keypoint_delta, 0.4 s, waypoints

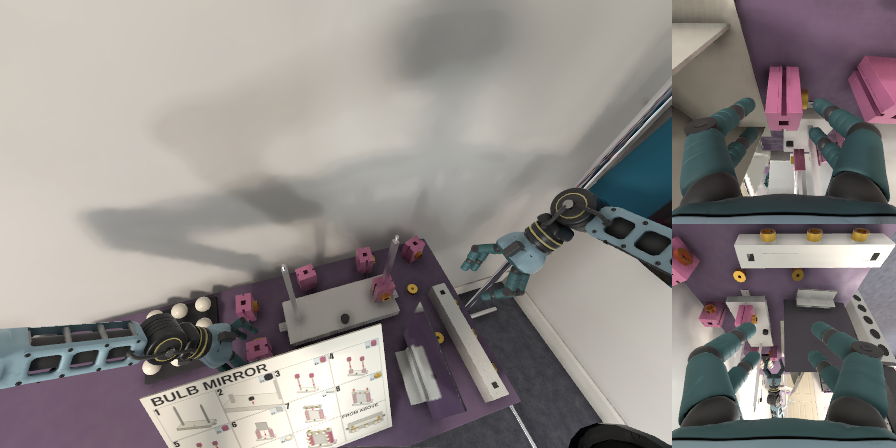R 315 567 288, -48 86 -16, 30 -1 -95, 57, tips 18 -37 131, 19 37 131, -19 36 131, -19 -36 131. L -206 723 187, 48 87 14, -28 0 96, 59, tips 19 38 131, 19 -38 131, -19 -38 131, -19 38 131. Base. Head -2 52. Camera 1546, 0 79 62, 100 0 0

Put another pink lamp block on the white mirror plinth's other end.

R500499499499500504502500495i500500500m500500500r500500500 L511517502497502504499502496t500500500i500500500m500500500r500500500 B500500500 E501500
